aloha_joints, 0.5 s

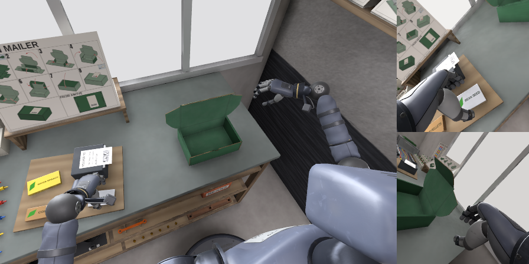R joints 37 39 -11 82 90 -65 -49, 637 -265 178, 31 39 -87, 54 68 50, 41, tips 15 19 125, 21 74 126, 4 75 126, -13 76 122, -27 77 109. L joints -23 53 26 119 57 -67 2, 416 434 68, 0 0 -100, -99 13 0, 71, tips 15 -4 124, 21 -90 126, 4 -89 125, -13 -90 122, -27 -92 108. Torso joints 642. Base. Camera 93 216 810, 55 -21 -81, -27 -96 7
[-0.401, 0.925, 0.448, 2.075, 1.001, -1.167, 0.038, 0.74, 0.015, -0.004, 0.124, 0.021, -0.090, 0.126, 0.004, -0.089, 0.125, -0.013, -0.090, 0.122, -0.027, -0.092, 0.108, 0.643, 0.677, -0.200, 1.427, 1.573, -1.141, -0.847, 0.43, 0.015, 0.019, 0.125, 0.021, 0.074, 0.126, 0.004, 0.075, 0.126, -0.013, 0.076, 0.122, -0.027, 0.077, 0.109, 0.642, 0.000, 0.000, 0.000]

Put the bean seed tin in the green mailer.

[-0.405, 0.879, 0.374, 2.015, 0.954, -1.079, -0.016, 0.74, 0.015, -0.003, 0.124, 0.021, -0.090, 0.126, 0.004, -0.089, 0.125, -0.013, -0.090, 0.122, -0.027, -0.092, 0.108, 0.643, 0.677, -0.200, 1.427, 1.573, -1.141, -0.847, 0.43, 0.015, 0.019, 0.125, 0.021, 0.074, 0.126, 0.004, 0.075, 0.126, -0.013, 0.075, 0.122, -0.028, 0.077, 0.109, 0.642, 0.000, 0.000, 0.000]
